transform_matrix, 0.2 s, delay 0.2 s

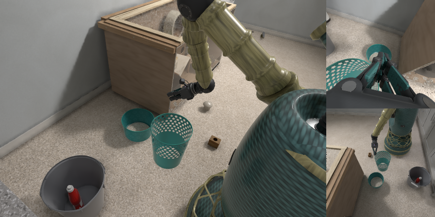R 628 -331 442, 77 12 -63, 10 -99 -7, 0. Camera 225 480 1161, 36 -65 -67, -84 -54 7
matrix: 0.635 0.097 0.766 0.628 0.004 -0.993 0.122 -0.331 0.772 -0.074 -0.631 0.442; gripper: 0.000

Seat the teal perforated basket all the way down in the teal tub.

matrix: 0.643 0.114 0.758 0.623 0.019 -0.991 0.132 -0.334 0.766 -0.071 -0.639 0.435; gripper: 0.040
